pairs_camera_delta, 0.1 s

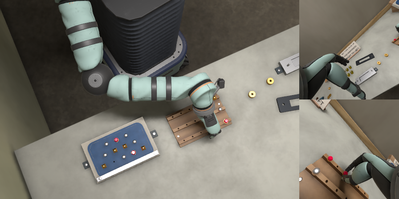R 191 93 1250, 0 25 97, 40 89 -22, 4, tips 13 26 105, 13 50 106, 6 37 62. L 427 -269 1068, 0 24 97, -54 -81 21, 81, tips 13 10 103, 18 -89 104, 3 -90 105. Base. Camera 1265, 0 -25 -97

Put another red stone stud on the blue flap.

R: position x=+0 y=+0 z=+0 rotation rx=+0.0 ry=+0.0 rz=+0.0 grip=-4 thumb thumb_x=+0 thumb_y=+3 thumb_z=+0 index index_x=+0 index_y=-4 index_z=-1 middle middle_x=+0 middle_y=+0 middle_z=+0 | L: position x=+0 y=+0 z=+0 | base forward=+0 left=+0 turn_left=+0.0
